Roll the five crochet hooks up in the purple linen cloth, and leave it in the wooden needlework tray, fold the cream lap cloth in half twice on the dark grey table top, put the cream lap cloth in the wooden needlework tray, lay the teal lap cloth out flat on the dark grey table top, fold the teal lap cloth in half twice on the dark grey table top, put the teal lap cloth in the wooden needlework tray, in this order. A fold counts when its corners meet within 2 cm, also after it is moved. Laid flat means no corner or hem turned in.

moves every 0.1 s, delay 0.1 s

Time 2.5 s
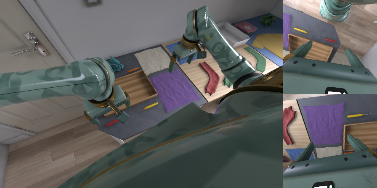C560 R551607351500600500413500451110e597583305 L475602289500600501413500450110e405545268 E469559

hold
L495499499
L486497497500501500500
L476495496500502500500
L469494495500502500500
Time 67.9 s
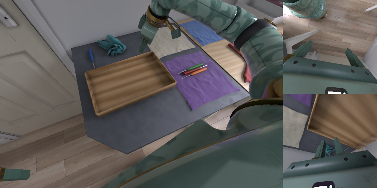C560 R501582353471595514458501409028e584552329 L409593239503600494406501465110e374540178 E469559

R457502507501516502500
R457502508502516502500
R457502508502516502500
R458502507501516502500
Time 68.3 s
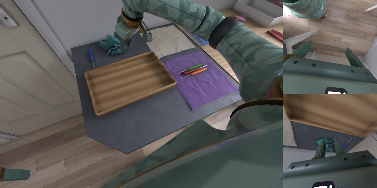C560 R483583357474594523437501422028e565552334 L409593239503600494406501465110e374540178 E469559

R458503507501516502500
R458502508502515502500
R458503507502515502500
R458503507501516502500
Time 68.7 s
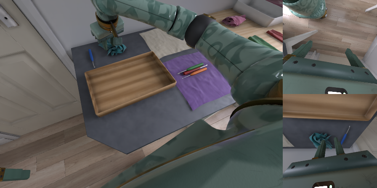C560 R464584361478593530421501439028e545551335 L409593239503600494406501465110e374540178 E469559

R459503507501516502500
R464505507502514502500
R469509507502511502500
R478514508501507502500
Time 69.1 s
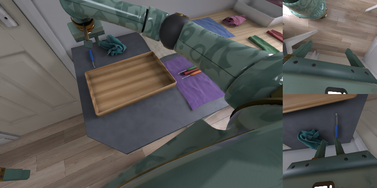C560 R447585365484592536409501458028e525549330 L409593239503600494406501465110e374540178 E469559

R486518508500504501500
R492518507
R496515506
R499509504
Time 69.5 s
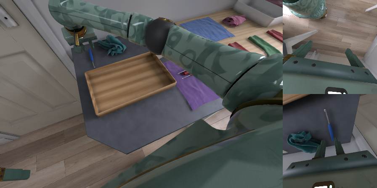C560 R439592368486591538406500465028e515549325 L409593239503600494406501465110e374540177 E469559

hold
hold
hold
R500503500
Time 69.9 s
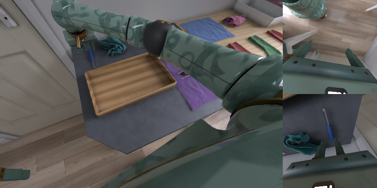C560 R438594369485591538406500465028e514550324 L409593239503600494406501465110e374540178 E469559

R500506501
R499510501
R498511501500500501500
R498512501
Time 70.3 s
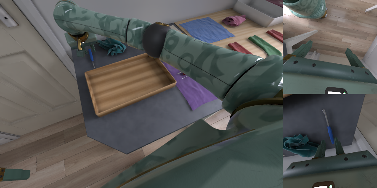C560 R438598369485591538406499465028e514551324 L409593239503600494406501465110e374540177 E469559

R499512501
R499510501
R499507501
R499504500
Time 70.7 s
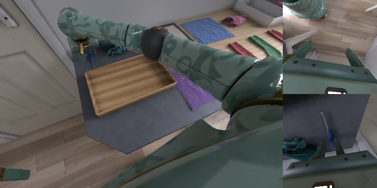C560 R437602370485591538406499465028e513553322 L409593239503600494406501465110e374540177 E469559

hold
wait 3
R501500500
R500502500
R500503500
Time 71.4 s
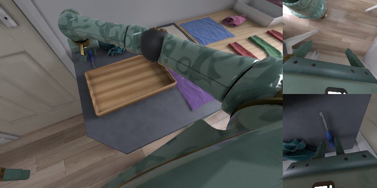C560 R437603370485591538406499465028e512553322 L409593239503600494406501465110e374540178 E469559

R500503500
R501502500
R500502499
R500503499
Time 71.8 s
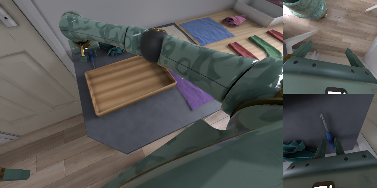C560 R437605370485591538406499465028e512554322 L409593239503600494406501465110e374540177 E469559

R500504500
R501503500
R501502500499501500500
R500499500500500500500
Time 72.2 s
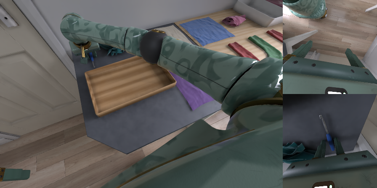C560 R437606370484591538406499465028e512555321 L409593239503600494406501465110e374540178 E469559

R500499499500500500500
R501500500
hold
hold
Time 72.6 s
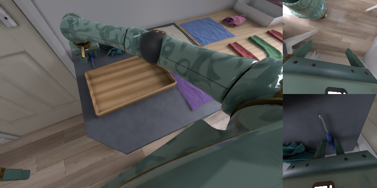C560 R437606370485591538406498466028e512555321 L409593239503600494406501465110e374540178 E469559

hold
R501499500500500500479
hold
R500498499
hold
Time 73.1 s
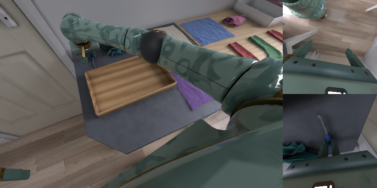C560 R437606370485591538406499466012e512555321 L409593239503600494406501465110e374540177 E469559

hold
R500499500500500500495
hold
hold
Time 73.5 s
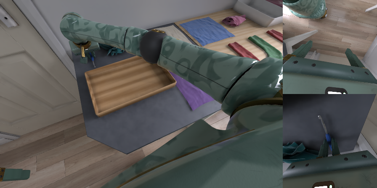C560 R437606370485591538406499466012e512554321 L409593239503600494406501465110e374540177 E469559

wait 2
R501492499
R502484498
R502476497
R502472497
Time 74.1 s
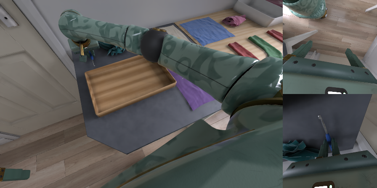C560 R437603370485591538406499466012e513553322 L409593239503600494406501465110e374540177 E469559

R503470497
R505470496
R510474495500498500500
R517480494500495500500
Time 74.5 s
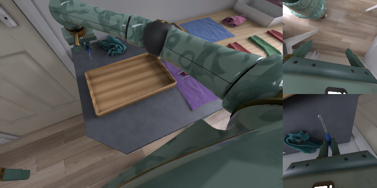C560 R438590369485591538406498466012e514549325 L409593239503600494406501465110e374540177 E469559

R528487494499492500500
R536493492499489500500e545506519
R541497491500487500500
R543498491500487499500
